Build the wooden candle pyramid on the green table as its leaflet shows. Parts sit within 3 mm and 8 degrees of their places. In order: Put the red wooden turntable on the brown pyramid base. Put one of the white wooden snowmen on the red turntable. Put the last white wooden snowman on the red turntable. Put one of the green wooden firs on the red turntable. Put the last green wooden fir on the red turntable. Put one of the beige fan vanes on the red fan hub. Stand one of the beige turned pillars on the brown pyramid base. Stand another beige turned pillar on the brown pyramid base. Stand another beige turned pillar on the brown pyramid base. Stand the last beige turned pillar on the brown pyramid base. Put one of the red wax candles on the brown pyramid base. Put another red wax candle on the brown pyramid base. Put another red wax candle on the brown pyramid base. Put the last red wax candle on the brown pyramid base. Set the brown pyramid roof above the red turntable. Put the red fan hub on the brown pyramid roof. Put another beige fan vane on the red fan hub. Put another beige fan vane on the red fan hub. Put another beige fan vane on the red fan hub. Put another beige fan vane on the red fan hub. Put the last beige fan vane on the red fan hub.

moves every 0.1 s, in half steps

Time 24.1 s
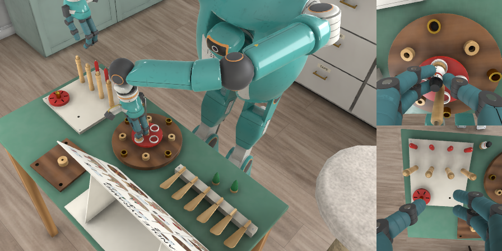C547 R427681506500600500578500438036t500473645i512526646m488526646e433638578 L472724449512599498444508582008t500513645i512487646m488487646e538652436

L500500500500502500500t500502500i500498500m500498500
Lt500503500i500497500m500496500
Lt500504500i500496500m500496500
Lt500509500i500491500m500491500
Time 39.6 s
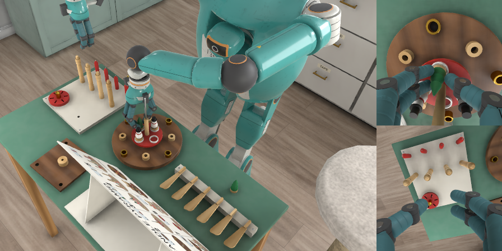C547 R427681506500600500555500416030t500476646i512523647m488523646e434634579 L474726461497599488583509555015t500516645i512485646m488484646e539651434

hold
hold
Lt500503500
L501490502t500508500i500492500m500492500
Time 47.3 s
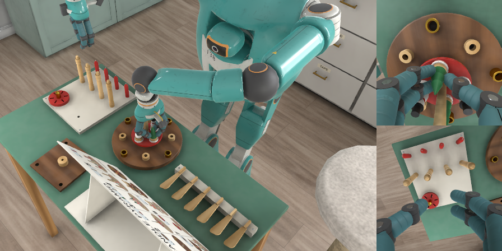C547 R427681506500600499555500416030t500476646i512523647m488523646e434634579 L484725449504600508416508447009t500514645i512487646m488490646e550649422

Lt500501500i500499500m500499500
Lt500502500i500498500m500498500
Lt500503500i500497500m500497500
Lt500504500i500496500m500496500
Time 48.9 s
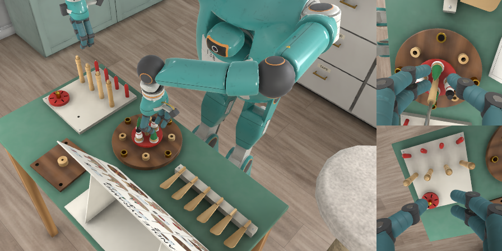C547 R427681506500600499555500416030t500476646i512523647m488523646e434634579 L488711442502600508441508420019t500518644i512482646m488483646e558639417

L546504449498402494500t500502501i500499501m500498501
L545516447500400494500
L545528447500400494500
L543538447502400493500e542502482
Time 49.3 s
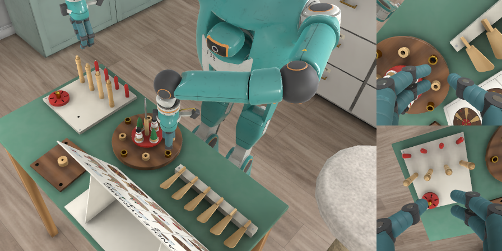C547 R427681506500600499555500416030t500476646i512523647m488523646e434634579 L497713432501600508502508400022t500520645i512481647m488481647e569638411

L542552450502404493500
L540562455503414495500
L530562469503440497500
L513548483501468497500
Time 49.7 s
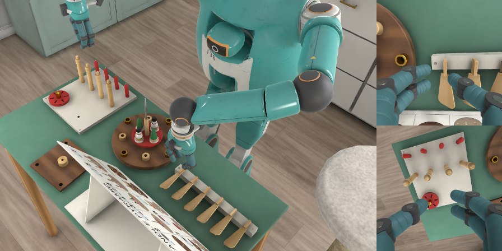C547 R427681506500600500555500416030t500476646i512523647m488523646e434634579 L506726421499599510566509425022t500520645i512481647m488481647e577642408

L504528494499486498500
hold
hold
hold
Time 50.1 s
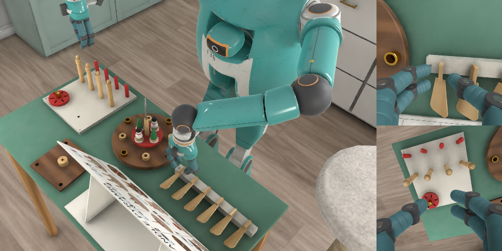C547 R427681506499600499555500416030t500476646i512523647m488523646e434634579 L507730421499599510571508430022t500520645i512481647m488481647e576644408

R513496489499484498500t500499500i500501500m500501500 L499506498t500496500i500504500m500504500
R528496478497466499500 L499512498t500495500i500505500m500505500
R542518469497450497500 L499516498499500503500t500495500i500505500m500505500
R550546462497440497500 L500516500t500495500i500505500m500506500
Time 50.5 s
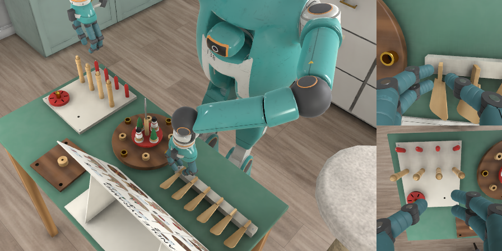C547 R434684501502600498576498435031t500475646i512524647m488524646e433635576 L506732420498600510570508430013t500516645i512485647m488486647e576645408

R550570462497440497500 L500512500500500500500t500495500i500505500m500505500
R544580466496448495500 L500506500t500495500i500505500m500506500
R534584476499458496500 L500502500t500495500i500506500m500506500
R527584480499468498500e495534479 Lt500495500i500506500m500506500
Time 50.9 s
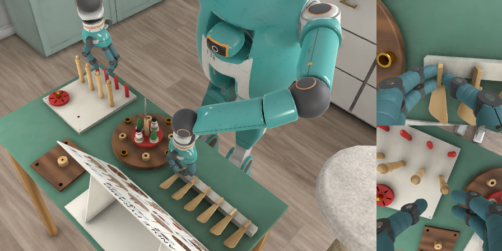C547 R443701494505600498594495467032t500475646i512524647m488524646e431644569 L506733420498600510570508430004t500511646i512490647m488491647e576646408

R517570488499482498500 Lt500500499i500503500m500501500
R507550496 Lt500496498i500503498m500504498
R500526500 Lt500491495i500506496m500507496
R498508501 L500498500t500488495i500508496m500509496
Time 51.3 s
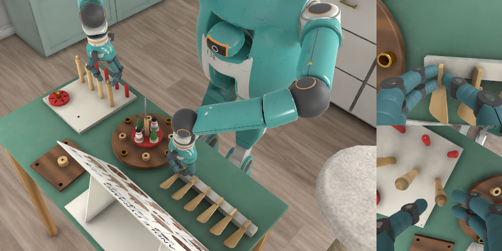C547 R444710493506600498596494472032t500475646i512524647m488524646e430648567 L506734420498600510570508430002t500511645i512492646m488492647e576646408

L500480500
L502460499500502500500
L504438501496510501500m500509496
L506422500495520504500
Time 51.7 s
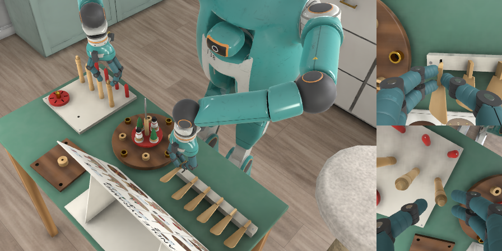C547 R444710493506600498596494471032t500475646i512524647m488524646e430648567 L507723420498600508567508426001t500510645i512492646m488492647e578641408

L513406500494534506500
L517396501492546509500
L520392502491554511500
L523394501491562516500
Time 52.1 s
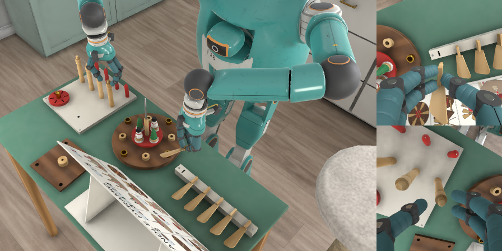C547 R444710493506600498596494471032t500475646i512524647m488524646e430648567 L511701420492600504536506407001t500510645i512492646m488492647e587630408

L527394499493570517500
L529396499494576521500
L531398498498584524500e573474505
L535398497502592525500
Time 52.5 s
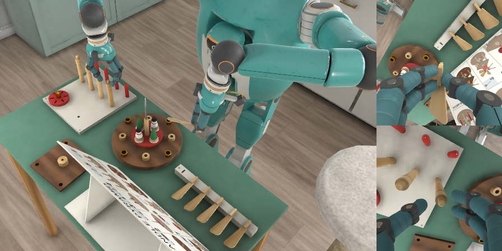C547 R444710493506600498596494471032t500475646i512524647m488524646e430648567 L517678420478597509477504403001t500510645i512492646m488492647e602623408

L535404497506598523500
L537412496510600524500
L534426495516598522500
R500500500 L532442494519594519500
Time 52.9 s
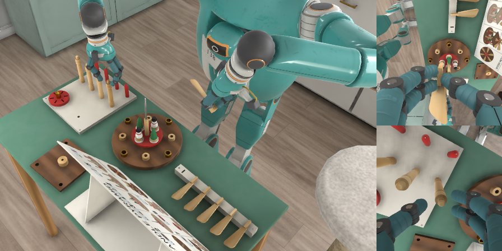C547 R444710493506600498596494471032t500475646i512524647m488524646e430648567 L524662420476592531423502436001t500510645i512492646m488492647e611624408

L522468497518578515500
L516490499513558508500
L508500499508532504500
hold
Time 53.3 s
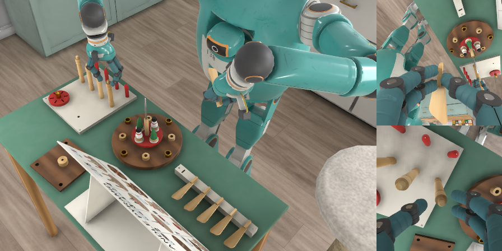C547 R444710493506600498596494471032t500475646i512524647m488524646e430648567 L528657420487586549403499475001t500510645i512492646m488492647e606627407

hold
R502510499t500505500i500496500m500496500
R502522499t500513500i500488500m500489500
R500528500i500488500m500489500
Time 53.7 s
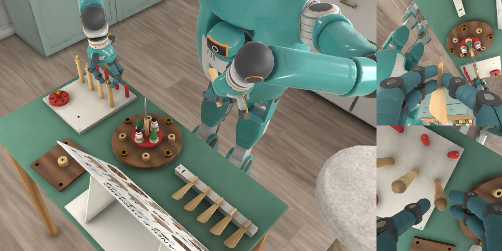C547 R444713493506600498596494471019t500482646i512518647m488519647e430649567 L528657420487586549403500475001t500510645i512492646m488492647e606628407

R500528500t500506500i500493500m500490500
R500524500t500504500i500495500m500495500
R500518500t500503498i500498499m500499499
R500512500t500509497i500495498m500498499
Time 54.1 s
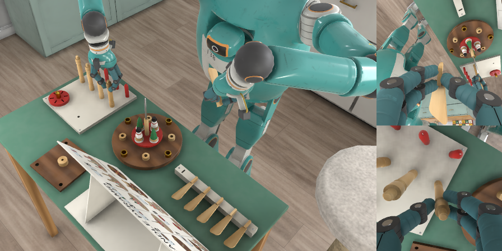C547 R444717493506600498596494471010t500486646i512513647m488513647e430652567 L528657420487586549403500475001t500510645i512492646m488492647e606628407

Rt500513494i500492496m500494497
R500504500i500491496m500493497
R500504500i500490496m500492497
Rm500492497
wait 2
L500500500
hold
R501500502
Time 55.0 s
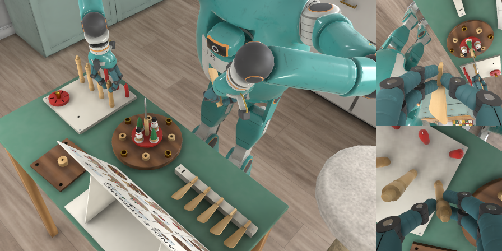C547 R444718493505600498596494471007t500489645i512513646m488513646e430652567 L528658420487586549403500475001t500510645i512492646m488492647e606628407

R501484502
R501466497
R499452479
R501452460
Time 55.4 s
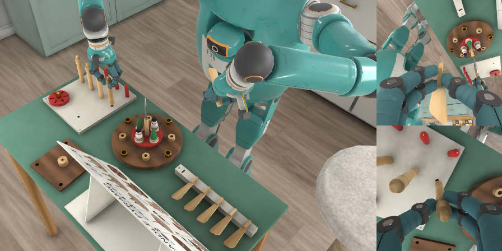C547 R444712492505600498596494471007t500489645i512513646m488513646e430650566 L528657420487586549403500475001t500510645i512492646m488492647e606627407

R501454434
R503458415
R510464406
R518472403e514494404
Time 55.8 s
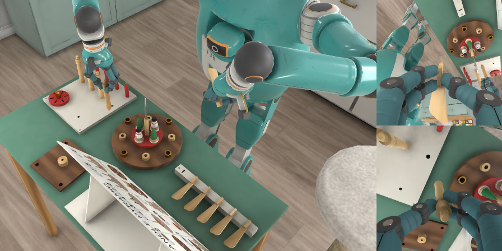C547 R445703475506600498596494471007t500489645i512513646m488513646e431650549 L528658420487586549403500475001t500510645i512492646m488492647e606628407

R527478404
R538482407
R551490413
R562496420
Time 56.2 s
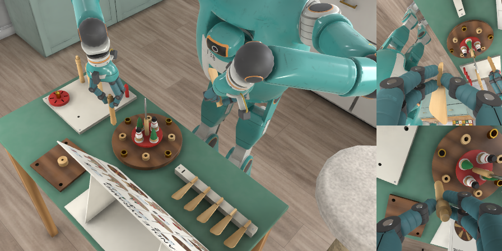C547 R453699455506600498596494471007t500489645i512513646m488513646e436649528 L528657420487586549403500475001t500510645i512492646m488492647e606628407

R571502428
R579508435
R581518445e541504440
R577526453
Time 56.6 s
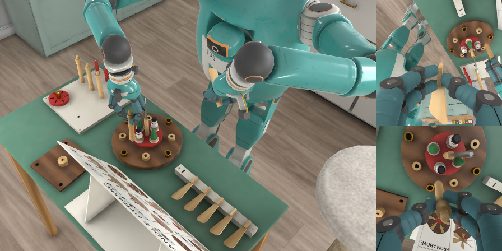C547 R469701440506600498596494471007t500489645i512513646m488513646e446650512 L528657420487586549403500475001t500510645i512492646m488492647e606628407

R556530466
R532532483
R513520494
R504508499497498499500
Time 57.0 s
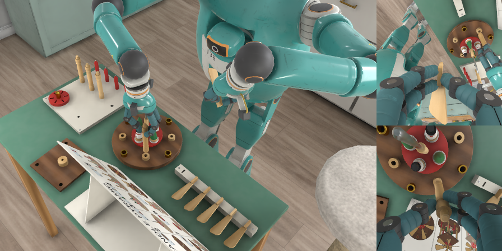C547 R478706435506600498596494471007t500489645i512513646m488513646e450653506 L528658420487586549403500475001t500510645i512492646m488492647e606628407

hold
Rt500510496i500490496m500491497
hold
R497508499
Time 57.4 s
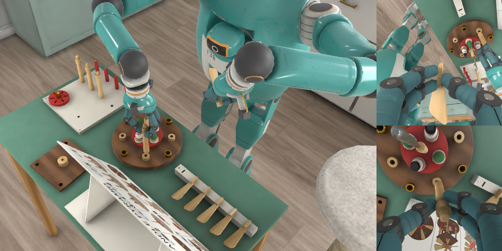C547 R478707435506600497596493472007t500489645i512513646m488513646e450653506 L528657420487586549403500475001t500510645i512492646m488492647e606628407

R495514497
R497516499
R500512500
R500512500
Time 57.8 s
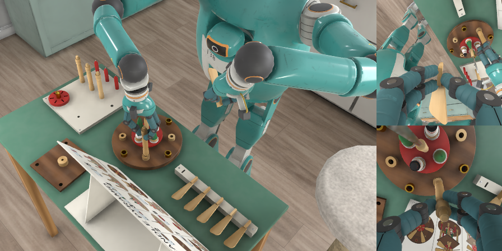C547 R477710435506600497596493472007t500489645i512513646m488513646e450655506 L528658420487586549403500475001t500510645i512492646m488492647e606628407

R500512500
R500508500
hold
hold
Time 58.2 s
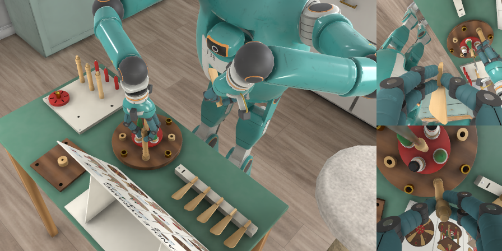C547 R477711435506600497596493472007t500489645i512513646m488513646e450656507 L528657420487586549403500475001t500510645i512492646m488492647e606628407

R499506498502500499500t500508497i500492497m500494497
R499512498504500499500t500503499i500497499m500498499
R499512498t500499500i500501500m500501500
Rt500498500i500502500m500502500
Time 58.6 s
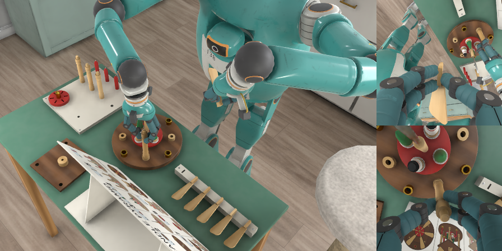C547 R477713434507600499596493472009t500488645i512514646m488514646e451657506 L528657420487586549403500475001t500510645i512492646m488492647e606628407

Rt500497500i500503500m500503500
Rt500496500i500504500m500504500
Rt500488500i500511500m500511500
R500498500t500490500i500508500m500508500
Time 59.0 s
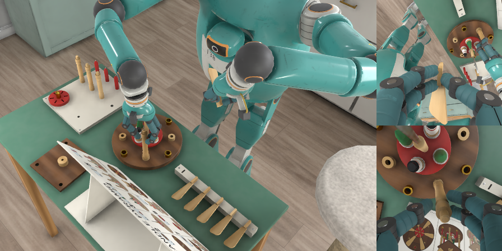C547 R477713434507600499596493472023t500480645i512520646m488520646e451657506 L528658420487586549403500475001t500510645i512492646m488492647e606628407

hold
Rt500497500
R500490500
R498472501
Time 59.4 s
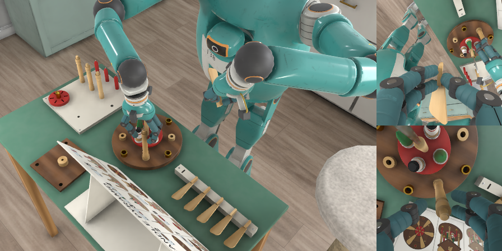C547 R477711434507600499596493472031t500475645i512524646m488524646e451656506 L528658420487586549403500475001t500510645i512492646m488492647e606628407

R496458501 Lt500491496m500510495
R496454501
R493450504
R487446511
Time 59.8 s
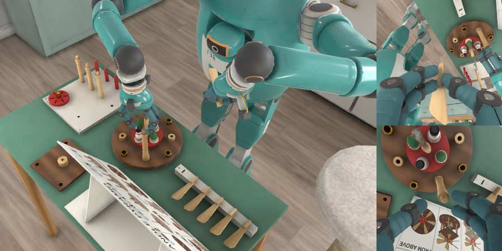C547 R475701435507600499596493472032t500475645i512524646m488524646e450652506 L528657420487586549403500475001t500510645i512492646m488492647e606628407

R470450529e476468529
R448460553
R431474570
R427486577500500500500
